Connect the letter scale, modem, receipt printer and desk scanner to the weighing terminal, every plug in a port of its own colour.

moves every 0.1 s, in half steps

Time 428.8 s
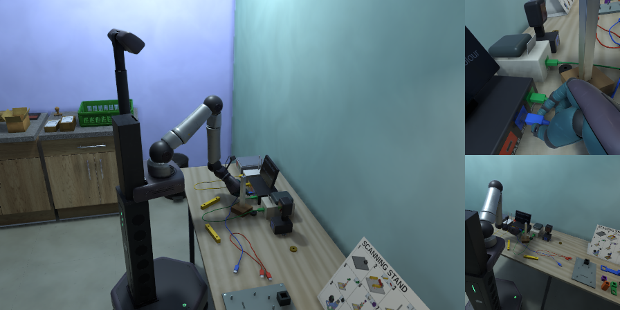C526 R527767687571568520525503403003t515534624i516559625m507545562r490543555l478542550e479646698

Rt504518493i503483494m500500501
Rt505521492i504480492
R504500501t504524491i504477490l501500500
Rt502527488i504473487
Rt502529487i502470485
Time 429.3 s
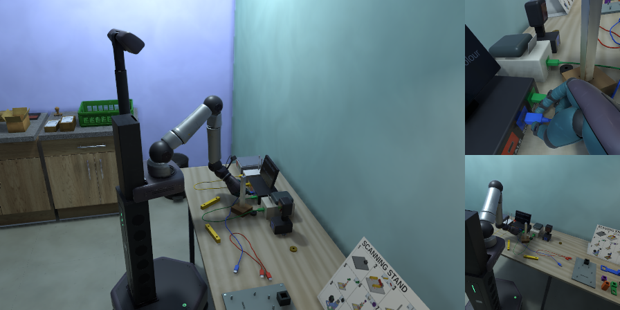C526 R528767687571568520525503403002t517536624i520560626m507545563r490544556l478542551e479647697

R505498504t502531485i501468483
R511498511
R521498520i505468484
R527498530
R527498536
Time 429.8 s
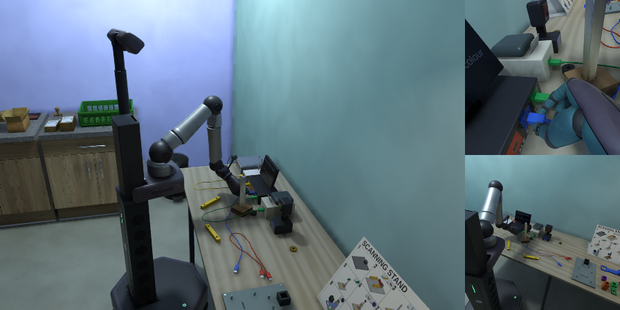C526 R530767688571568519524502403001t514537623i515561625m507545563r490544556l478542551e479647698

R523500531
R520500524
R512500509
R506500500502496499500
R504500499
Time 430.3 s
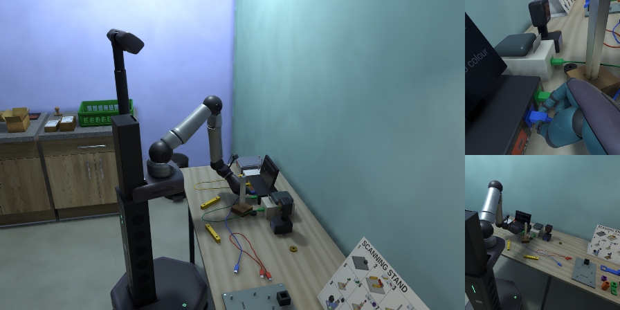C526 R530767689571568519524502403000t512540622i515564626m507545563r490544556l478542551e479647698

hold
hold
hold
R502498501t503514495i503480494
R498498499t500501500i500500501
R496496499t500498500i500502500
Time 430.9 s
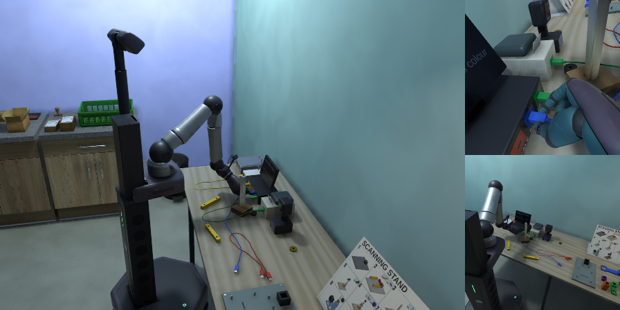C526 R530766689571568519524502403001t512538623i515565627m507545563r490544556l478542551e479646698

R492492498t500497499i500504499
R477478494500500494500t501488500i500509498m500500502r500499502l500499501
R460466487497502489500t502484501i500511498m500501504r500496504l501497503
R454464479497512487500i500505500m500498508r500499505l500499504
R458470472498524491500t501493501m499498508r500499503l500499503
